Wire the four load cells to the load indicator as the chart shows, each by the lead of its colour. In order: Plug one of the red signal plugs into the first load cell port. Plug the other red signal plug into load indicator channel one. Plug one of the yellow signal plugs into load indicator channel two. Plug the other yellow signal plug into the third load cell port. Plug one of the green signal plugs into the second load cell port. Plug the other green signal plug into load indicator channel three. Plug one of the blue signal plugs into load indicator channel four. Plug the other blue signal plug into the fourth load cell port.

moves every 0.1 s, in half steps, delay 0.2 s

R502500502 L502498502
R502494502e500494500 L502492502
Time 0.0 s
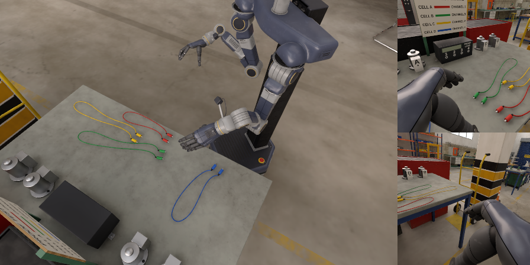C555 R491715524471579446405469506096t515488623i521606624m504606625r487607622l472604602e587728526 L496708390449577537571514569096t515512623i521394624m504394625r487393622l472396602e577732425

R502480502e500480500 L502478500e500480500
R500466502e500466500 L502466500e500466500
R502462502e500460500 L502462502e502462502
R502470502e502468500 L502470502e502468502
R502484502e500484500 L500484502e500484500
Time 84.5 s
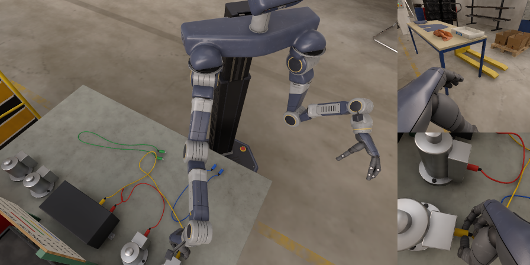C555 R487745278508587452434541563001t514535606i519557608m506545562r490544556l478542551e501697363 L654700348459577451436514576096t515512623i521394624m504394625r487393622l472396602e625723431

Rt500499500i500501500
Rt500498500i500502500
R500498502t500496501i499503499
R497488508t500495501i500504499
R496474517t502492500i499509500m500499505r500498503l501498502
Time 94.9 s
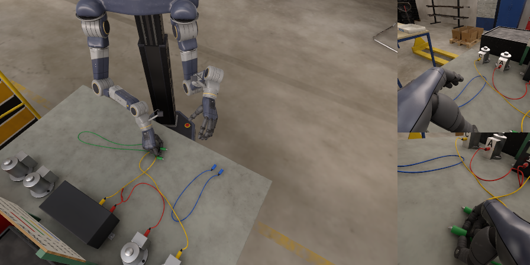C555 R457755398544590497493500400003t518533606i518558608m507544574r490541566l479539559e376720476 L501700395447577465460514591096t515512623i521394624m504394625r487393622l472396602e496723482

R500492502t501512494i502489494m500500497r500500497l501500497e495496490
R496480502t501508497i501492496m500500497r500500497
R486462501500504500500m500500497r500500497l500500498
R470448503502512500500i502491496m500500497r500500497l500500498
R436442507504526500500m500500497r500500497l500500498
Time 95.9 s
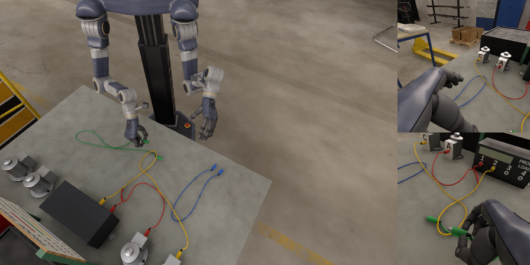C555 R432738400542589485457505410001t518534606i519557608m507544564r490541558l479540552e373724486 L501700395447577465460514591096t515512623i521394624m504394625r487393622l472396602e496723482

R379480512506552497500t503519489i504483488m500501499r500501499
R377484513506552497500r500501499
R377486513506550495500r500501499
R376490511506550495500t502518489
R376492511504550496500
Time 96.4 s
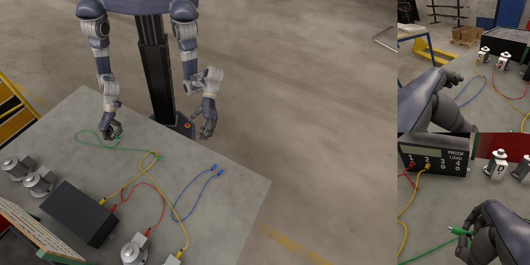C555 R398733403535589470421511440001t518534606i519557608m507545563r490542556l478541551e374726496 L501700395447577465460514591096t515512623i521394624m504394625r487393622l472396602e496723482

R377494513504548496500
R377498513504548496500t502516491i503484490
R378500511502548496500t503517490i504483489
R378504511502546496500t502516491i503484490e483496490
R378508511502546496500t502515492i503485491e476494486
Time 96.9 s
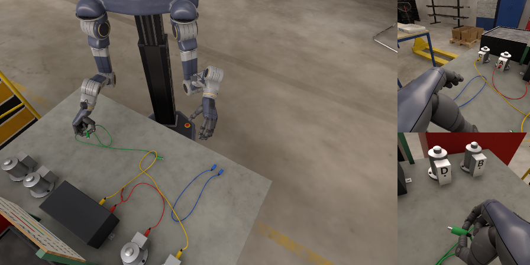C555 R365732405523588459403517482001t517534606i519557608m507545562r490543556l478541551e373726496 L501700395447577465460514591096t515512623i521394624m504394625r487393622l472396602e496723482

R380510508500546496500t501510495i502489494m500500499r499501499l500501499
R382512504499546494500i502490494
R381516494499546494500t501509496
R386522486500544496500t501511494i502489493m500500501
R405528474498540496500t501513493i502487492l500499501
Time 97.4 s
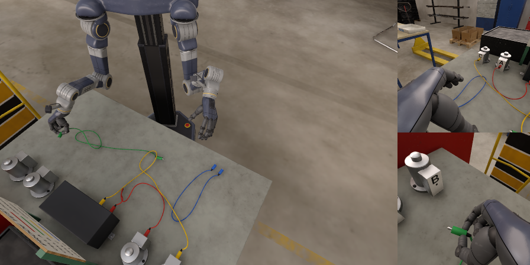C555 R331735406509588453406523524002t517534606i519557608m507545562r489543555l478542550e366723490 L501700395447577465460514591096t515512623i521394624m504394625r487393622l472396602e496723482

R426530463498534498500t502515492i503486491
R452528461498524498500t502517491i503484490
R474522466498514500500t503518489i502482488
R490512481500506500500
R499502494500502500500t503517490i502484489
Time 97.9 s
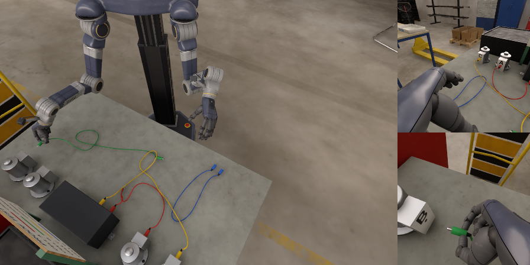C555 R313742397499587451416526548001t517534606i519557608m507545563r489543555l477542551e360719481 L501700394447577465460514591096t515512623i521394624m504394625r487393622l472396602e496723482

Rt503515492i502486491
Rt502510495i501490494m500500499l501501499
Rt502508496i501492495
Rl501500500
hold
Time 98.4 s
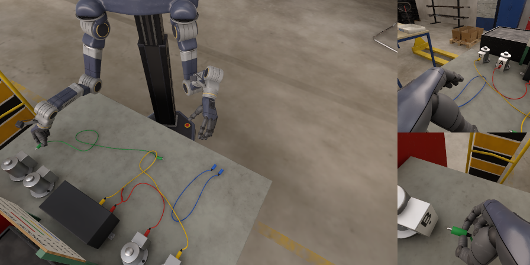C555 R312743396498587451417526549002t517534606i519557608m507545562r489543555l478542550e359717478 L501700395447577465460514591096t515512623i521394624m504394625r487393622l472396602e496723483

R502500502
hold
hold
hold
R495504488504508498500e484486480
R487508475508514495500
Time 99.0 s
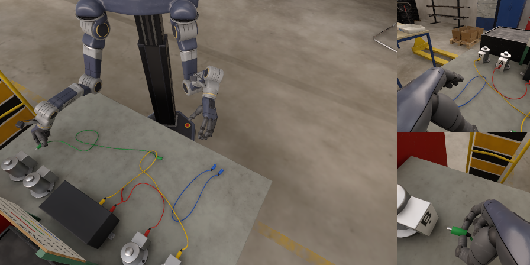C555 R312744396498587451417526549002t517534606i520557608m507545562r489543555l478542551e359718479 L501700395447577465460514591096t515512623i521394624m504394625r487393622l472396602e496723482

R485506471
R485502475
R488500481
R491496487
R493498491
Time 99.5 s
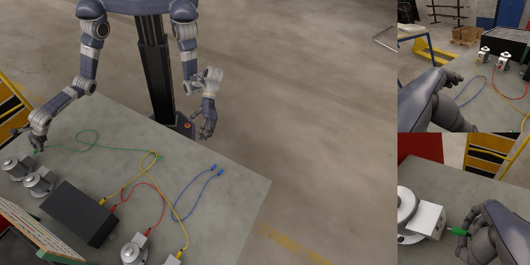C555 R309745389497589454421526555002t517534606i520557608m507545562r489543555l478542551e355713471 L501700394447577465460514591096t515512623i521394624m504394625r487393622l472396602e496723482

R495498490
R497498494
R498496496
Rt502510495i501489494m500500501r500500501
Rt503512494i502488493
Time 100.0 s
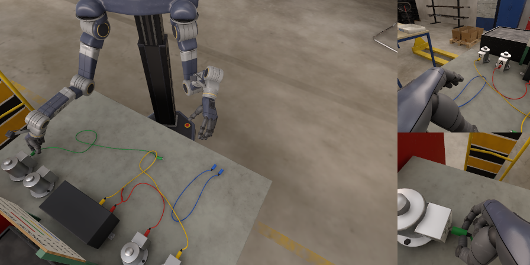C555 R307745387497589454421526555002t517534606i520557608m507545562r489543555l478542551e354710468 L501700395447577465460514591096t515512623i521394624m504394625r487393622l472396602e496723482

Rt503514493i502486492
Rt503516492i503485491
Rt504518489i504482488
R497498494
R495496490
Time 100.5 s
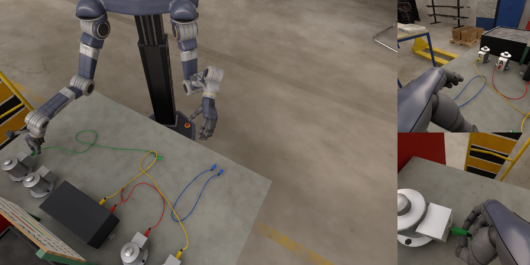C555 R307745387497589454421526555001t517535606i519557608m507545563r490543556l478542551e354710468 L501700395447577465460514591096t515512623i521394624m504394625r487393622l472396602e496723482

R493494487
R490494483
R490496481
R490494481
R493494487
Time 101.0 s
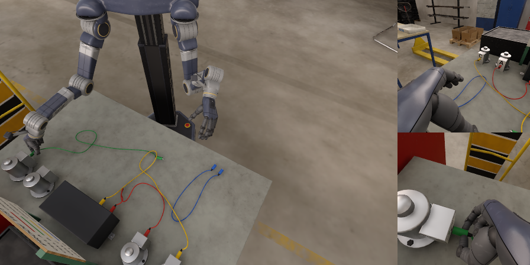C555 R306745385497589454421526556001t516535606i519557608m507545563r490543556l478542551e353708466 L501700395447577465460514591096t515512623i521394624m504394625r487393622l472396602e496723482

R493494489
R498496496
R500498502
R501498506
R503498506
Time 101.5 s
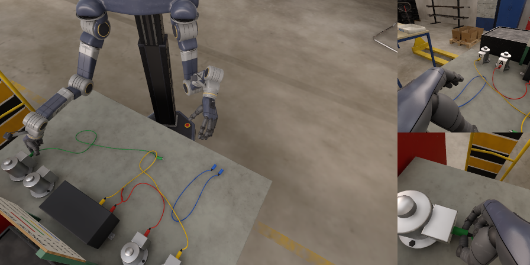C555 R306745385497589454421526555001t516535606i519557608m507545563r490543556l478542551e353709466 L501700395447577465460514591096t515512623i521394624m504394625r487393622l472396602e496723482

R503498506t503518489i504483489
hold
Rt502516490i504484490r500500499
Rt502518489i504483489
Rt502514492i503486492
R500498504t501505498i501495498r500500501
R500498502t500499500i500501500
Rt500498500i500502500
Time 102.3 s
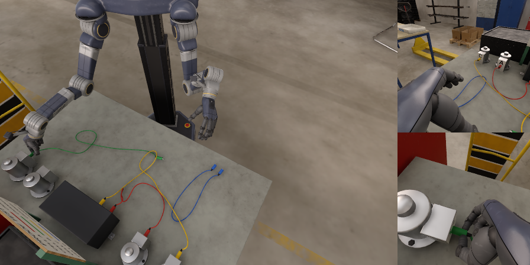C555 R306745385497589454421526555002t517534606i518557608m507545563r490543556l478542551e354709467 L501700394447577465460514591096t515512623i521394624m504394625r487393622l472396602e496723482

R500498502t500496501i499503499
R499488508t500495501i499503499
R499474514t500492500i499509500m500499505r500499502l500499504
R507458529t500496499i499507500m500498507r500497504l500499503
R517448545t500499499m500498507r500499503l501498506
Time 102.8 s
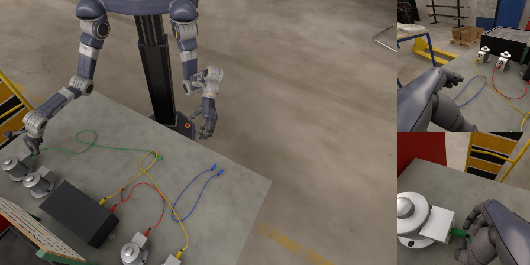C555 R306744386497589454421526555009t517529607i518561607m507545563r490543557l478542551e354710467 L501700394447577465460514591096t515512623i521394624m504394625r487393622l472396602e496723482

R546452554500490502500m500500506r500497504l500499503
R578464554502480502500m500500505r500498504l500500503
R602478536502468504500l500500502e529532543
R614486512503458506500r500500502e526524538
R619492500501452506500r500501502l501500501e527520529
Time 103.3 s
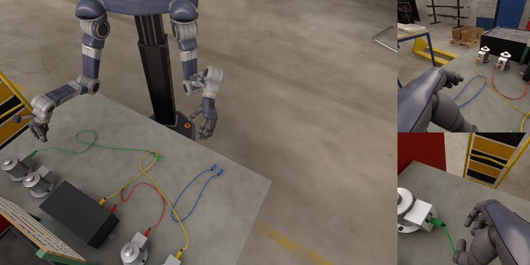C555 R319733398500589454415525547014t517527606i517567607m507543573r490539563l478540557e357716475 L501700395447577465460514591096t515512623i521394624m504394625r487393622l472396602e496723482

R620494494501452506500l501500501e527516523
R620494492501452506500e524512518
R620494490499450506500r500501501e519508512
R618496490499450506500l500499501
R618496490498452504500r500500501
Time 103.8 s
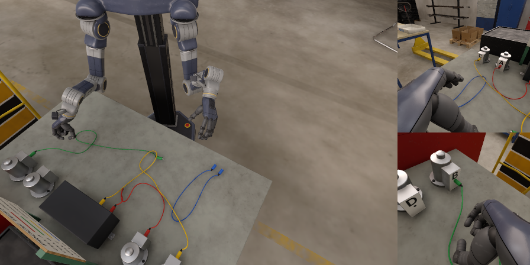C555 R351731396514590458402518506013t517527606i517567607m507543574r490540565l479540559e365721483 L501700395447577465460514591096t515512623i521394624m504394625r487393622l472396602e496723482

R618496490496452504500
R618496490496450504500
R617496488496450504500
R617494488494450505500e502494478
R617496488494452505500e499492474
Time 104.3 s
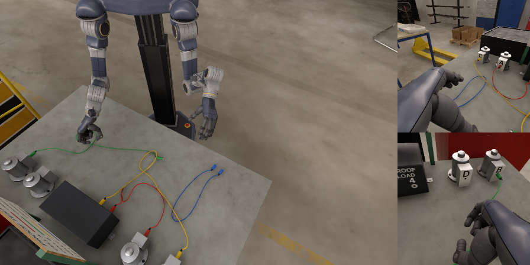C555 R388730393528590467411512456013t517527606i517567607m507543574r490540566l478539560e369722483 L501700395447577465460514591096t515512623i521394624m504394625r487393622l472396602e496723482

R616498490494452503500e503490472
R618502490494450503500
R615506488494448503500
R615514488494448501500
R611522489494448501500
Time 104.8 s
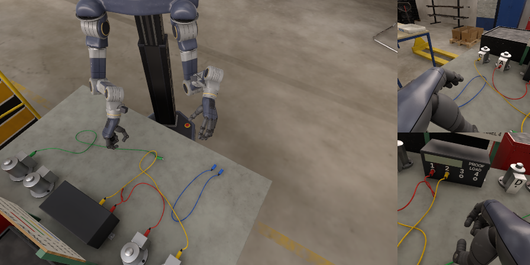C555 R420730390537590478440506420013t517527606i517567607m507543574r490540566l478539560e371719475 L501700395447577465460514591096t515512623i521394624m504394625r487393622l472396602e496723482

R599532490492450499500e505488475
R582536492492458499500e502488480
R558534494494468499500
R538530496496476498500
R516518498498488498500
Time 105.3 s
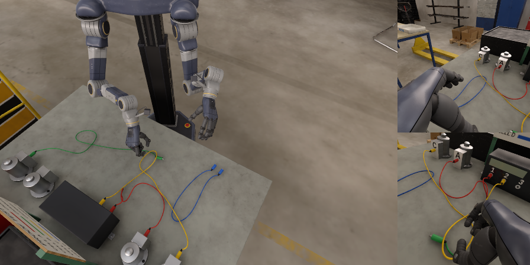C555 R444738387543590490476501403013t517527606i517567607m507543574r490540566l478539560e372717469 L501700394447577465460514591096t515512623i521394624m504394625r487393622l472396602e496723482

R502504500
hold
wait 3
R496498502
hold
hold
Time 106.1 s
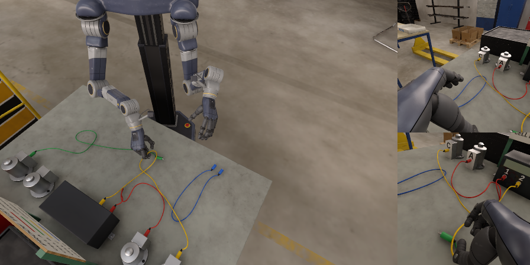C555 R448741387544589492484500401013t517527606i517567607m507543574r490540566l478539560e373716469 L501700395447577465460514591096t515512623i521394624m504394625r487393622l472396602e496723483

hold
R526530497500502500500
R548558493500506500500
R536558494500506500500
R512544499
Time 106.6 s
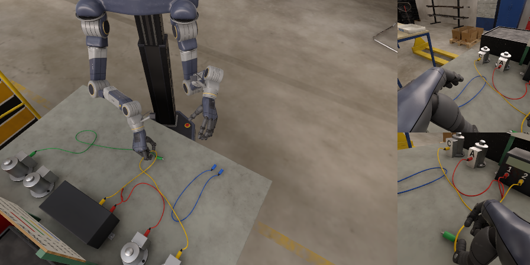C555 R453748386544589492482500402013t517527606i517567607m507543574r490540566l478539560e376716467 L501700395447577465460514591096t515512623i521394624m504394625r487393622l472396602e496723483

R500528502
R498516502
hold
R498502502
hold
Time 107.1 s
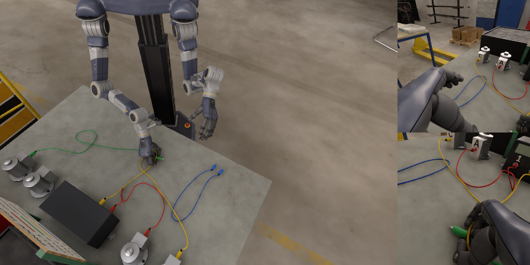C555 R455755385544589491480500402013t517527606i517567607m507543574r490540566l478539560e378716468 L501700395447577465460514591096t515512623i521394624m504394625r487393622l472396602e496723483

hold
Rt500504500i500496500
Rt500505500
Ri500495500
Ri500495500
Ri501495500
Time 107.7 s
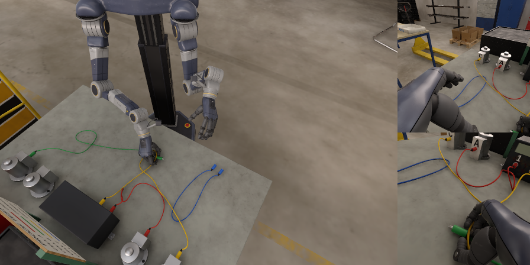C555 R454755385544589491480500402007t517531606i518564608m507543574r490540566l478539560e377716468 L501700395447577465460514591096t515512623i521394624m504394625r487393622l472396602e496723483

Rt500501500i501495500
Rt500502500i501495500
Rt500500501i500499500
Rt501507497i501493496m500500499r500500498l501501499
Rt502515493i503486492m500500497r500500497l501500497
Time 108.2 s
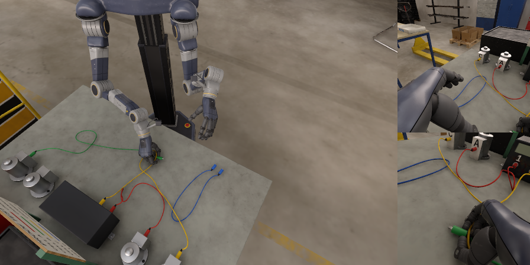C555 R454755385544589491480500402003t518532606i519558608m507543574r490540566l478539560e377716468 L501700395447577465460514591096t515512623i521394624m504394625r487393622l472396602e496723482

R500498502t502520489i504482488r500500497
R500490502t502515493i503486492m500500497r500500497l501500497
R496480502t501510496i502490495m500500497r500500497l501501497
R488462501502508500500t501508497i502492496m500500497r500500497
R474448501506518499500i502491496m500500497r500500497l500500498
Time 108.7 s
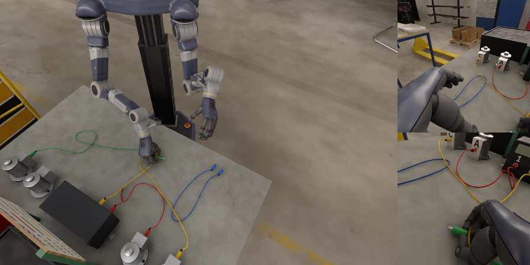C555 R454753385544589491480500402001t518534606i518557608m507543570r490540562l479539556e377716468 L501700394447577465460514591096t515512623i521394624m504394625r487393622l472396602e496723482

R450446499510532497500t501510495i502490495m500500497r500500497l500500498e493496493
R425456498514548495500m500500497l500500498e492498499
R415468499515556492500t501512494i501488493m500500497r500501498l500501498e496502502
R413480499515558490500t502514492i502486491e498502504
R413488499515558488500t502516491i502484490m500501498r500501499l500501499
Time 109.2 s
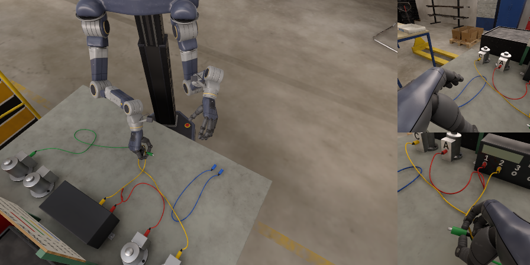C555 R440741385544589485448510415001t517534606i520557608m507543565r490540558l479540552e376716468 L501700395447577465460514591096t515512623i521394624m504394625r487393622l472396602e496723482

R413490499513558489500t503517490i504483489r500501499l500501499
R413492499513558487500t503519489i504481488m500501499
R415492499511558485500m500501499r499501499
R415492499509558485500t503517490i504483489r499501499
R418492500507556485500t503518489i504482488
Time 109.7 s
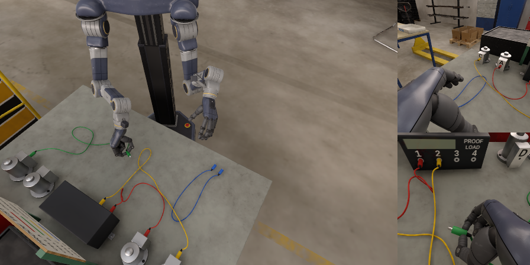C555 R416739383543586471415528456001t517535606i519557608m507545563r490541557l478541551e376717470 L501700395447577465460514591096t515512623i521394624m504394625r487393622l472396602e496723483

R424492500505552485500t502514492i503486491r500501499l500501499
R434492501503544486500t501512494i502488493r500502499e489498495
R450494499501534490500t501509496i502491495
R464496500501526494500
R480498502502514496500i496491494
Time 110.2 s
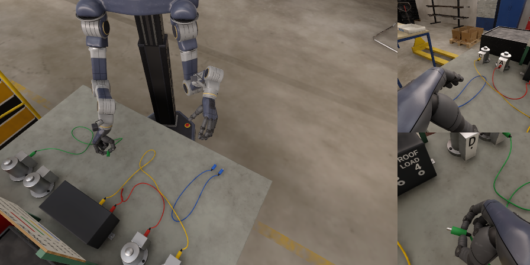C555 R397737382538581456409541497001t516534607i525556609m507545563r490543555l478542550e374718470 L501700395447577465460514591096t515512623i521394624m504394625r487393622l472396602e496724482

R494498503t503510495
hold
hold
hold
hold
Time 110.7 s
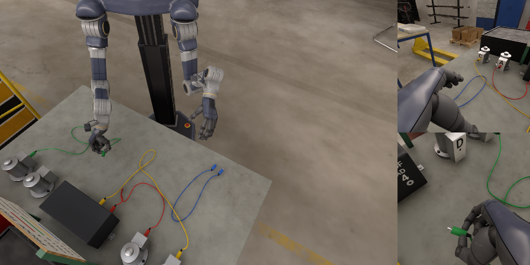C555 R395736382536581454410542503002t517534607i519557608m507545563r490544555l478542550e374717470 L501700395447577465460514591096t515512623i521394624m504394625r487393622l472396602e496724482

hold
R500498502
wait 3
B501502498
B505508494
B510516487
B515525480
B520533473
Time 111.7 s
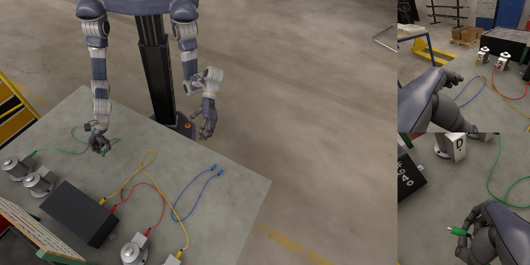C555 R395736382536581454410543504002t517534607i519557608m507545563r490544555l478542550e375717470 L501700394447577465461514591096t515512623i521394624m504394625r487393622l472396602e497724481

B525539468
B529545463
B532550459
B534553455
B536555453
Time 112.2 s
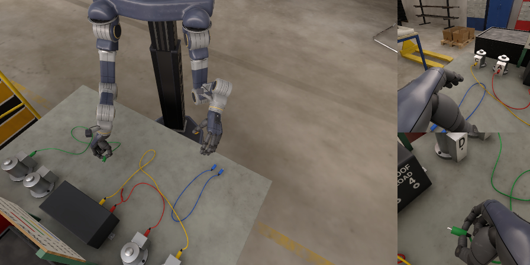C555 R398736374531581450410542513002t517534607i519557608m507545563r490544555l478542550e387717464 L505700374444577471471514595096t515512623i521394624m504394625r487393622l472396602e510723462

B537556453
R500500502 B537557453
B536555454
B534552456
Ri501491495l500499501 B531548459
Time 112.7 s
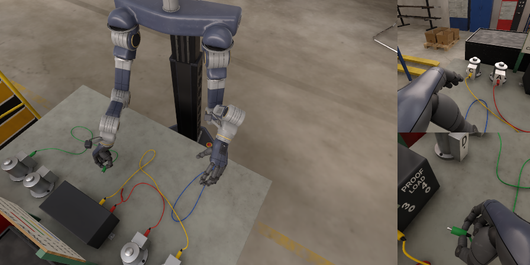C555 R401736361522581446414542529002t517534607i519557608m507545563r490544555l478542550e406717451 L506700343439577481488514598096t515512623i521394624m504394625r487393622l472396602e526723428

B528544464
B524538469
B519531475
B514523481
B509515488
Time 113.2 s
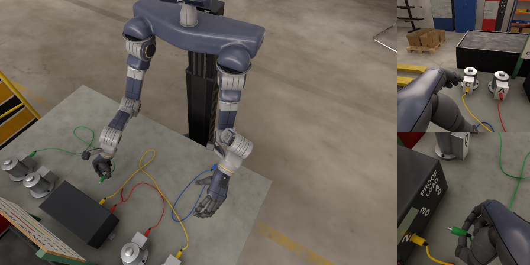C555 R402737349513581443420542542002t518534607i518557608m507545563r490544555l478542551e422717437 L503700314437577491503514599096t515512623i521394624m504394625r487393622l472396602e536724394

B504506494
hold
hold
hold
hold
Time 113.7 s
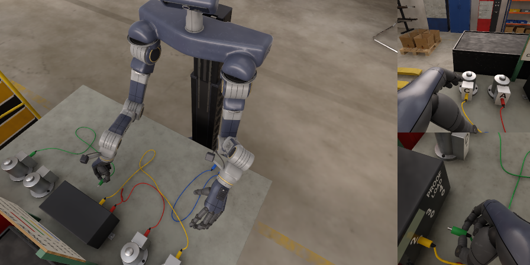C555 R401736347511581443421542544002t518534607i518557608m507545563r490544555l478542551e423717435 L501700309437577493506514599096t515512623i521394624m504394625r487393622l472396602e537724390

hold
hold
hold
hold
R487516493502502500500
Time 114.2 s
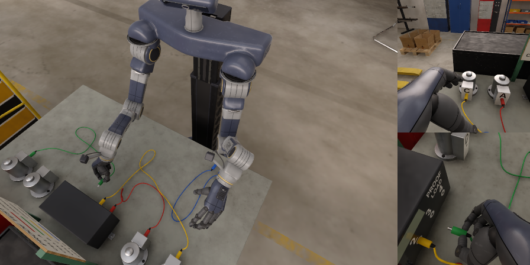C555 R401737347511581443421542544002t518534607i518557608m507545563r490544555l478542551e423717435 L501700309437577493506514599096t515512623i521394624m504394625r487393622l472396602e537724389

R474532485502504498500
R468538479502504498500
R470534481502504500500t502512493i502489494
R476522480502502500500t502511494i502490495
R482506480t502513493i503489494
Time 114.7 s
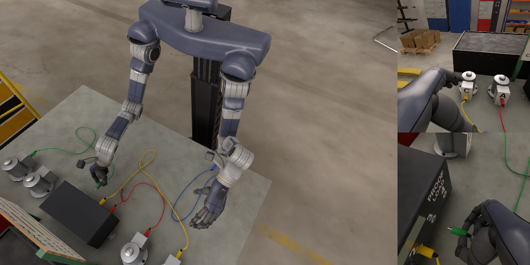C555 R396743343511582444423542547002t518534607i518557608m507545563r490544555l478542551e422716432 L501700309437577493506514599096t515512623i521394624m504394625r487393622l472396602e537724389

R488498481t501511494i502490494
R492498485t501510495i500491494
R493498489
R495496492i501491495
R496496496
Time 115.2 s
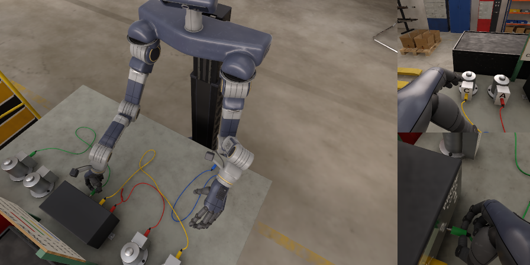C555 R392745338511582444423542548002t517534606i519557609m507545563r490544555l478542551e420713428 L501700309437577493506514599096t515512623i521394624m504394625r487393622l472396602e537724389

R496498496
Rt503512494i502489494
Rt503514493i502487493
Rt503515491i501485491
Rt504517490i502484489
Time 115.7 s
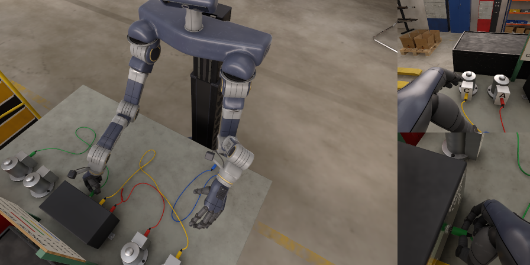C555 R391745337511582444423542548002t517534606i520557609m507545563r490544555l478542551e420712427 L501700309437577493506514599096t515512623i521394624m504394625r487393622l472396602e537724389

Rt504519488i504483488
Rt504520488i503482488
R500498500500504500500
R502496498502508498500
R499496494
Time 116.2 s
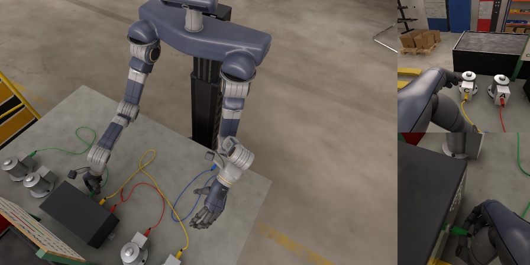C555 R391745337511582444423542548001t517535606i518557608m507545563r490544555l478542551e420712427 L501700309437577493506514599096t515512623i521394624m504394625r487393622l472396602e537724389

R495496490
R491494487
R488494485
R488494483
R488494481
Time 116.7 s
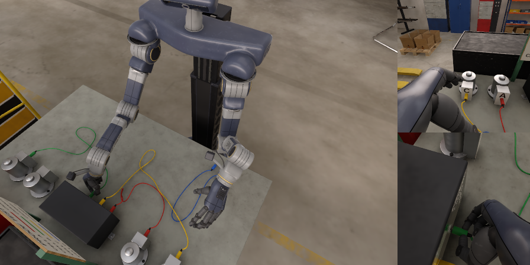C555 R391745336510583445425542551001t516535606i518557608m507545563r490544555l478542551e420710425 L501700309437577493506514599096t515512623i521394624m504394625r487393622l472396602e537724389

hold
Rt504518489i504481487
R497496494
R500498502
R503498506
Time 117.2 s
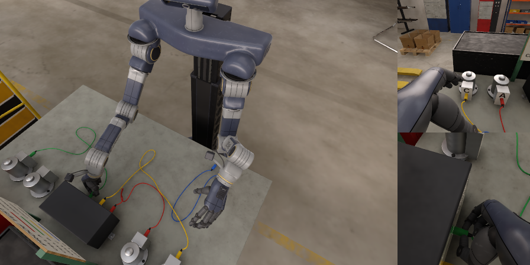C555 R390745335510583445425542551001t515535606i518557609m507545563r490544555l478542551e419710424 L501700310437577493506514599096t515512623i521394624m504394625r487393622l472396602e537723389

R505498506
R505498506
Rt503515491i503485490
R502498504i503484490
Rt502517490i503483489
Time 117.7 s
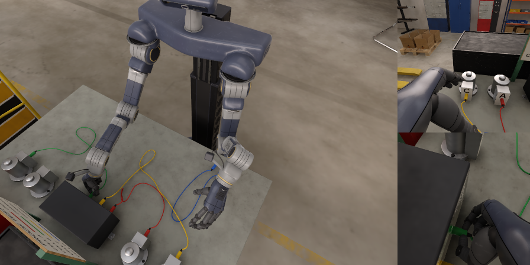C555 R391745335509583445425543551001t517535606i519557609m507545563r490544555l478542551e420711425 L501700309437577493506514599096t515512623i521394624m504394625r487393622l472396602e537724389

Rt502514492i503486491 L506500503
R500498502t501505498i501495498 L528504503498494496500
Rt500499500i499500500 L557510504497488492500
Rt500498500i499502500 L589516507497484490500
R500496502t500496501i499503499 L609522509497480486500
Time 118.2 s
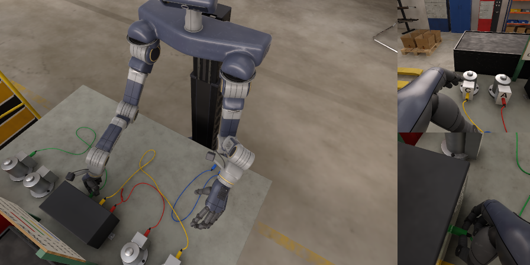C555 R391745335510583445425543551002t517534606i519557609m507545563r490544555l478542551e420711425 L505701309439578490504515599096t515512623i521394624m504394625r487393622l472396602e538724391

R499488508t500495501i500504499 L617524508496478484500
R496474517t500492500i499509499m500499505r500498504l501499504 L619524508496478484500
R500460534t500496499i499507499m500499506r500496505l501499503 L619524508496476484500
R509452551500498500500m500500506r500498506l501498506e495512527 L617522508498476484500
R539456564502484502500m499500506r500499503l500500503e502524540 L617524508498476484500
